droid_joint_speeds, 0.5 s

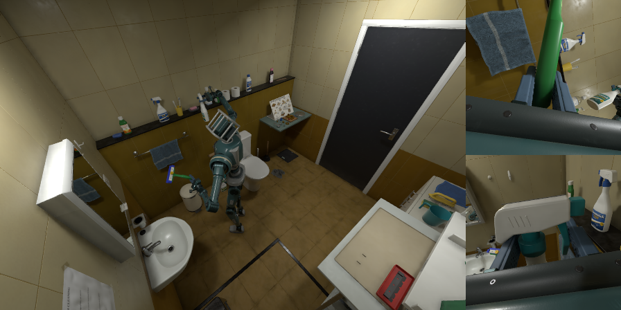R joints 127 84 -60 100 -61 66 -5, 364 -359 694, 82 57 -5, 57 -81 10, 63. L joints 0 66 -53 120 61 46 42, 383 178 170, 77 -57 30, -47 -18 87, 23. Torso joints 510. Base. Camera -289 1173 1374, 18 -73 -66, -98 -18 -7

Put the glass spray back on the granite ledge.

[0.01, 0.08, 0.05, 0.05, -0.69, 0.10, 0.26, 0.45, 0.00, 0.00, 0.00, 0.00, 0.00, 0.00, 0.00, 0.99, 0.000, 0.000, 0.000, 0.000]
